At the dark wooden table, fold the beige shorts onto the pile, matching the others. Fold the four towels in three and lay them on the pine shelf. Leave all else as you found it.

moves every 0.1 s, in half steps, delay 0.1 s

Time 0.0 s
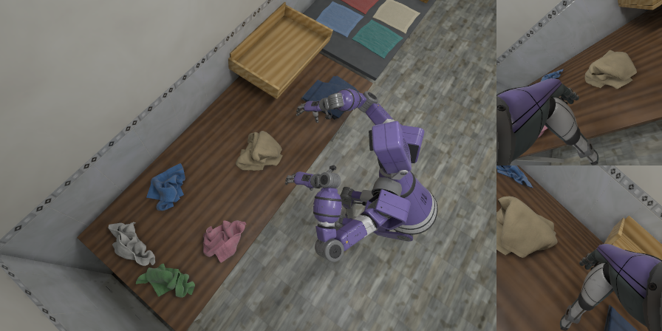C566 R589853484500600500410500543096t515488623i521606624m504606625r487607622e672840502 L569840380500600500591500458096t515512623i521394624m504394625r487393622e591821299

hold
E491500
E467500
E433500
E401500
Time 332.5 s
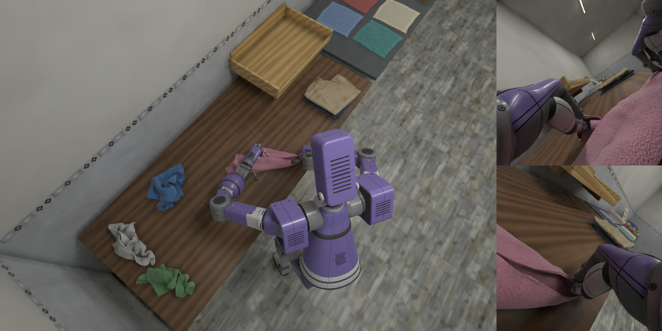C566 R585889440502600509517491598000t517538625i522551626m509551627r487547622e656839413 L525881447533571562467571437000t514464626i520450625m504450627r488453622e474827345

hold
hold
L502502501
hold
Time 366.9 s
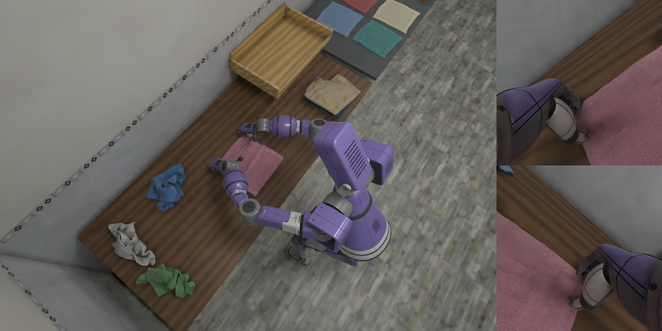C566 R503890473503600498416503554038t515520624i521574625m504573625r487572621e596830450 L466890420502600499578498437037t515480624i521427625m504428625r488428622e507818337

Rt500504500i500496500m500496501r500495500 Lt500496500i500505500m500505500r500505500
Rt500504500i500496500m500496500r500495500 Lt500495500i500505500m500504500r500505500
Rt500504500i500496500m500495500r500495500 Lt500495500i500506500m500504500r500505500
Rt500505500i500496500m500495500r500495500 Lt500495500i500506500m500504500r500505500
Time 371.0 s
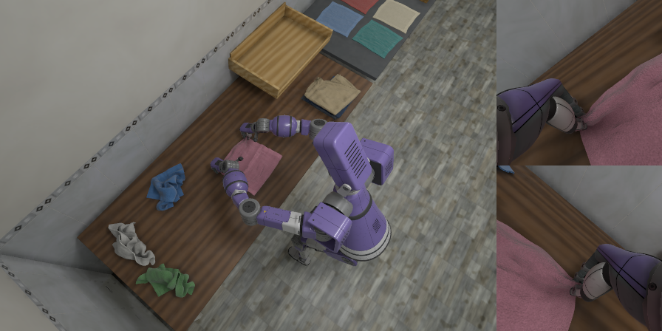C566 R503890473503600498416503554000t518535625i522551626m508548626r487546622e596830450 L466890420502600498578497437000t515463626i522449626m503450625r488453622e507818338

R508474497 L505472496
R508470497 L503472495
R506472495 L505474496e494478492
R505474496 L505474496
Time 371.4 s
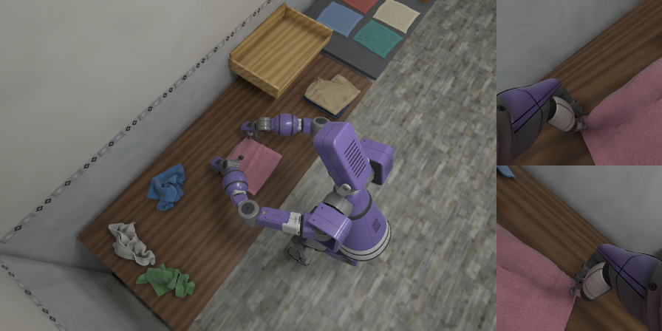C566 R505885472503600498416504554000t517535625i522551626m508548626r487546622e598829452 L467885419502600498578497437000t515463626i522449626m503450625r488453622e506815335

R503484498 L503482498
L502496499499500498500
R500500500
hold
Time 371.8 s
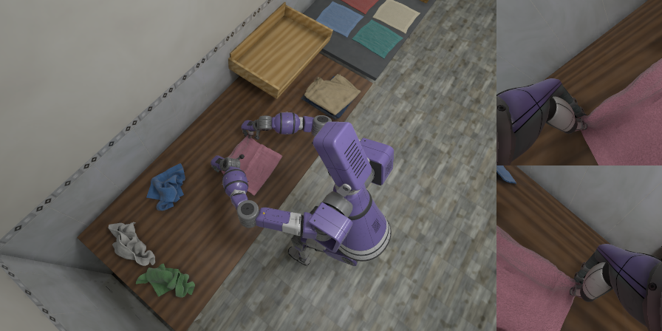C566 R505882471503600498416504554000t517535625i522551626m508548626r487546622e600828454 L468882419503600498578497437000t515463626i522449626m503450625r488453622e505812334

L500500500
R502498499 L502498499
R509488493501498502500 L509488493501500502500
R517478486501496502500 L517476486
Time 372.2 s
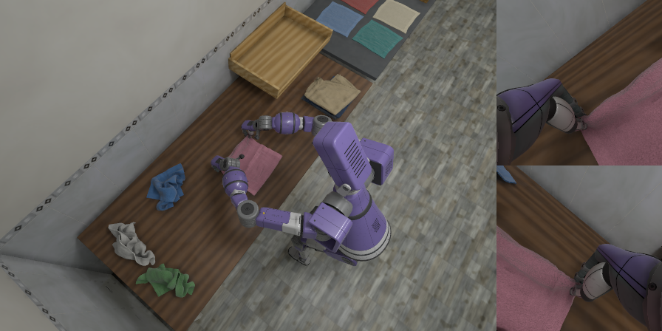C566 R506880471503600499416503554000t518535625i522551626m508548626r487546622e601827454 L469881418503600498578497437000t515463626i522449626m503450625r488453622e505812333

R522472486501496502500 L523470484502502503500
R520470484500494503500e529490521 L525472483
R520472484500494503500e528488519 L523472484501502502500
R522474486502496503500 L523472484501502502500
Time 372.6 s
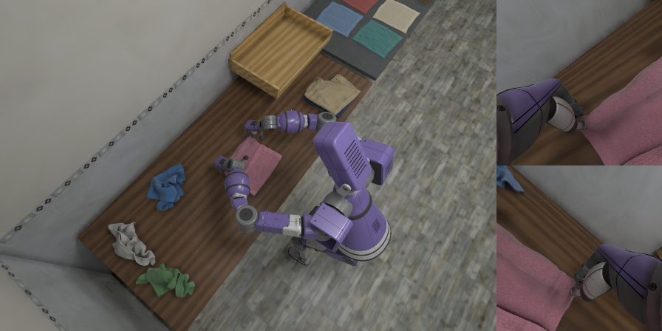C566 R511874467501600499414501551000t518535625i522552626m508548626r487546622e607826459 L474874415500600500577499436000t515463626i522448626m503450625r488453622e503809326

R525480483502496503500 L526480482502504503500
R528486481502496506500 L528486478504504505500
R530486479502496506500 L530488479505504506500
R530486479502494506500 L530488479505504506500
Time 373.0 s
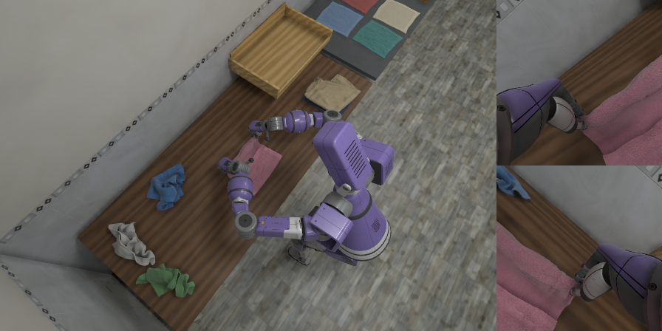C566 R516871464497600502413496548000t518535625i522552626m508548626r487546622e613826461 L479870411497600502575503434000t515463625i522448626m503450625r488453622e503808320

R530488479504494505500 L530488479505504503500
R530490479505496506500 L530490479505504503500
R531498478503496508500 L530496477505504506500e501498469
R531506478502496509500 L533504477506504508500e502502470
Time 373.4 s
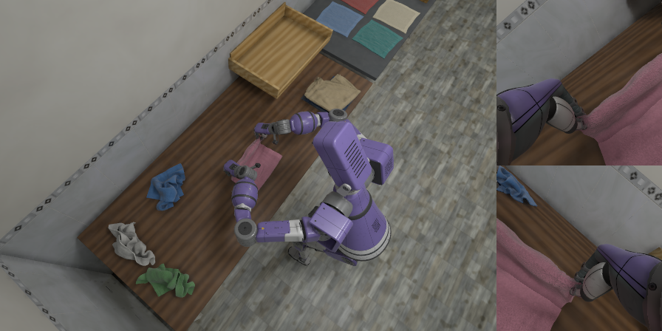C566 R523868459491599505411490545000t518535625i522552626m508548626r487546622e623827464 L486868406492599507573510432000t515463625i522448626m503450625r488453622e503808311

R533508477505498509500 L533508477508504507500
R531508478505498509500 L531510478507504505500
R533508477505496509500e538504503 L530508477506504508500
R531508478505496509500 L531510478506502508500
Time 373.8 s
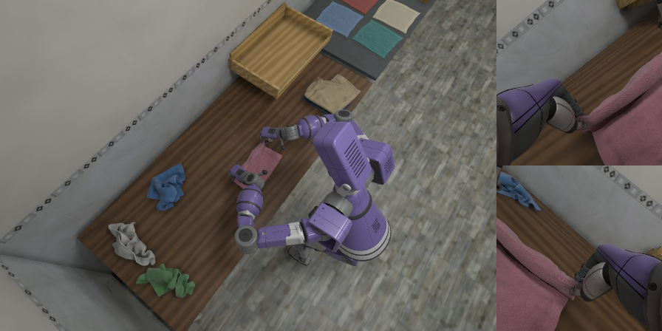C566 R530870454484598508411482542000t518535625i522552626m508548626r487546622e631829464 L493870401487598513570518431000t515463625i522448626m503449625r488453622e504810305

R530514479505498509500 L530516479508502507500
R526518482503500510500 L525520480509500508500
R526522482504500512500 L525522480509500508500
R526522482506500511500 L526522482507500509500
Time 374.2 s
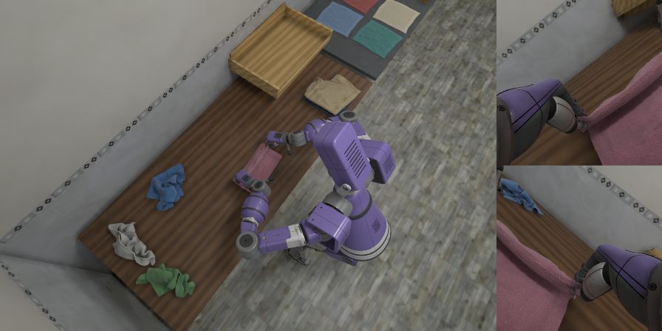C566 R536873450475596511413473541000t518536625i522552626m508548626r487546622e639833463 L499873397481596519568527432000t515462625i522448626m503449626r488453622e506815299

R526520482506500511500 L526520482507500509500
R524520481503500510500 L525520483508500507500
R520522487503500508500 L520522484507500505500e507514489
R517522489503500508500 L516522488505500506500
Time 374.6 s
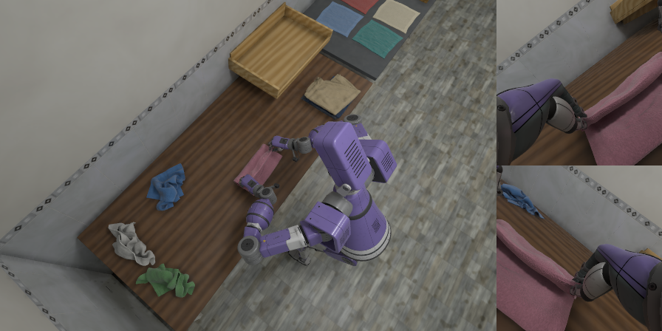C566 R541878446469594515415465540000t518536625i522552626m508549626r487546622e646837461 L504878393475594525567535434000t515462625i522448626m503449626r488453622e508819296

R515520490503500508500 L514520489505500506500
R515520490503500508500 L517520489507500505500
R514520489503500508500 L515518490507500505500
R514518489502500506500 L513518490505500506500
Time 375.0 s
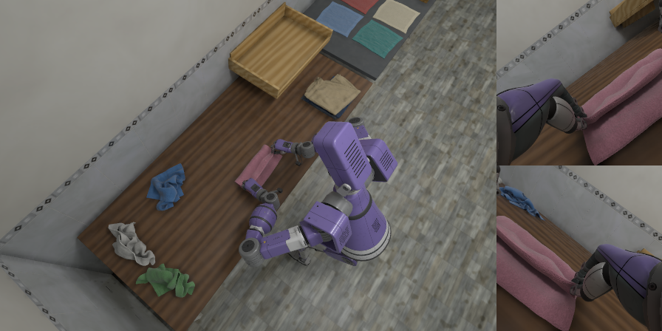C566 R544882444464592517417460539000t518536625i522552626m508549626r487546622e649839459 L507881391472592528565540436000t515462625i522448626m503449626r488453622e509822295

R509510495502500503500e509500498 L508512494
L503504498
hold
hold
